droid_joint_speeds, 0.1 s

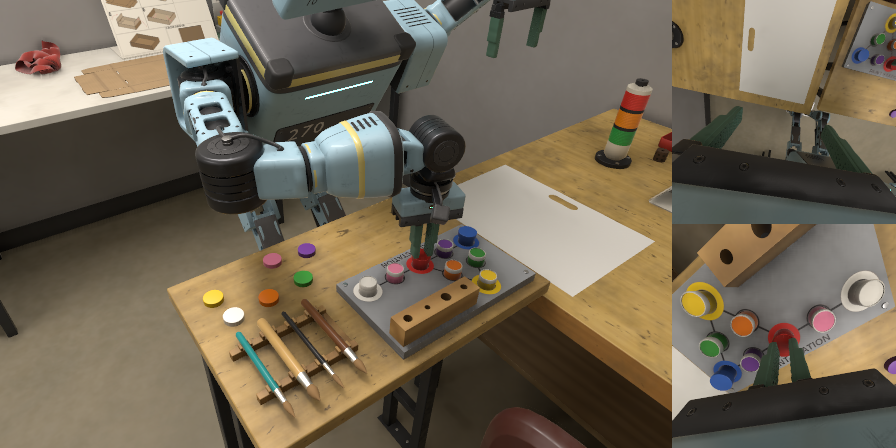R joints 122 20 -87 93 -90 93 -88, 515 -58 54, 1 -1 -100, -34 -94 0, 15. L joints 9 126 60 111 134 -103 52, 364 285 317, 0 0 -100, 0 -100 0, 110. Torso joints 357. Base. Camera 990 -563 610, -67 45 -59, 56 83 0

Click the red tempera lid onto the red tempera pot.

[0.22, 0.30, 0.18, 0.50, 0.23, 0.23, 0.21, 0.86, 0.04, 0.00, 0.02, 0.04, 0.03, -0.01, 0.04, 0.00, -0.002, 0.000, 0.000, 0.00]
